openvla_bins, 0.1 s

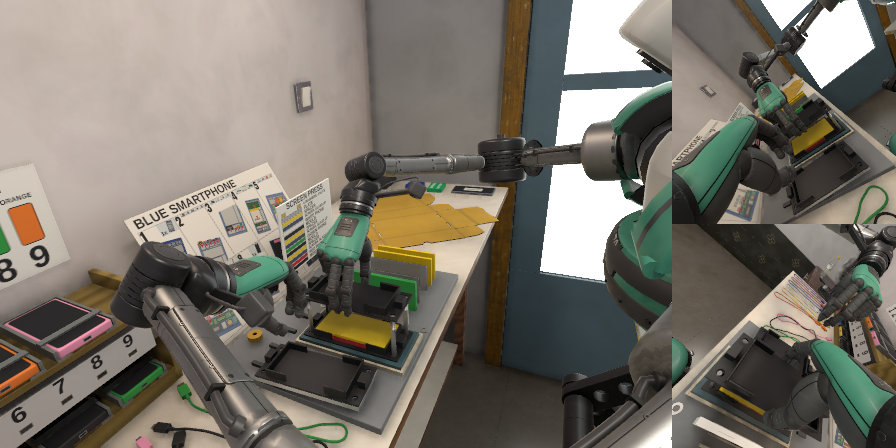R 32 121 694, 8 92 38, -47 37 -80, 74, tips 15 3 125, 24 92 125, 6 92 125, -10 42 56, -22 42 51. L -68 131 555, 25 73 63, -43 67 -60, 17, tips 15 -31 124, 24 -63 125, 6 -63 125, -10 -40 66, -21 -39 60. Base. Camera 494, -9 -92 -38

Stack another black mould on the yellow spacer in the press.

128 130 129 128 128 128 158 128 128 128 128 128 128 128 128 128 128 128 128 128 128 128 128 128 128 128 128 128 46 128 128 128 128 128 128 128 128 128 128 128 128 128 128 128 128 128 128
